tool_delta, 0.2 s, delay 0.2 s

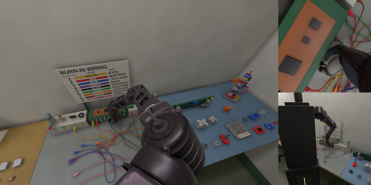R -232 743 404, -73 68 -7, 68 73 0, 22, tips 12 23 104, 20 57 105, 5 59 105, -8 35 48, -19 34 44. Base. Head -60 46. Camera 794, 0 72 69, 100 0 0

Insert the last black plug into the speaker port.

R497500495500500500501t501498500i500500500m500498500r500500506l501499505 E501500
